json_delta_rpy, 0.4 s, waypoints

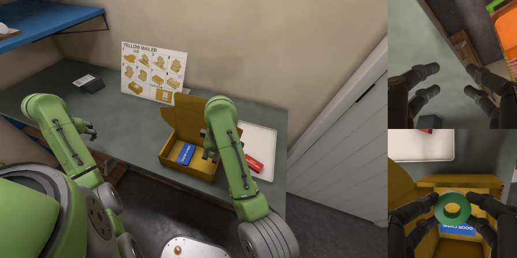R 453 27 923, 18 1 -98, -98 13 -18, 35, tips 19 -25 146, 18 26 146, -18 25 146, -18 -26 146. L 385 564 922, 23 27 -94, -76 64 0, 36, tips 18 26 146, 18 -26 146, -18 -26 146, -18 26 147. Base. Head 14 50. Camera 107 21 1460, 62 15 -77, 24 -97 0

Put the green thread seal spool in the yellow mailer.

{"right": {"position": {"x": 5.5, "y": 25.5, "z": -6.1}, "rotation": {"roll": 0.8, "pitch": 0.8, "yaw": 0.0}, "grip": 0.16, "thumb": {"thumb_x": -0.6, "thumb_y": 15.7, "thumb_z": -5.3}, "index": {"index_x": 0.0, "index_y": -24.7, "index_z": -8.8}, "middle": {"middle_x": 0.0, "middle_y": -23.5, "middle_z": -8.5}, "ring": {"ring_x": 0.0, "ring_y": 24.8, "ring_z": -9.4}}, "left": {"position": {"x": -0.1, "y": 0.0, "z": 0.0}, "rotation": {"roll": -0.1, "pitch": 0.0, "yaw": 0.0}, "grip": 0.29, "index": {"index_x": 0.0, "index_y": -0.6, "index_z": -0.1}, "middle": {"middle_x": 0.0, "middle_y": 0.2, "middle_z": -0.4}, "ring": {"ring_x": 0.0, "ring_y": -0.1, "ring_z": -0.5}}, "base": {"forward": -0.1, "left": 0.2, "turn_left": 0.0}, "head": {"pan": -0.1, "tilt": -0.1}}
